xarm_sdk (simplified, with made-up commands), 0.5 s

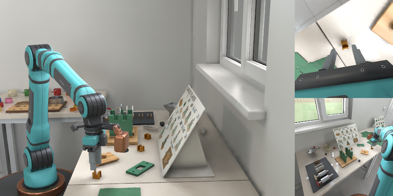R 609 -466 49, 0 0 -100, -4 100 0, 45. Camera 1094 -1551 586, -25 94 -24, 97 25 -2
arm.set_servo_cartesian([608.5, -465.6, 49.4, -179.9, 0.2, -177.8])
arm.set_gripper_position(348)

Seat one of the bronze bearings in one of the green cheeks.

arm.set_servo_cartesian([609.9, -462.8, 5.7, -179.9, 0.1, -178.8])
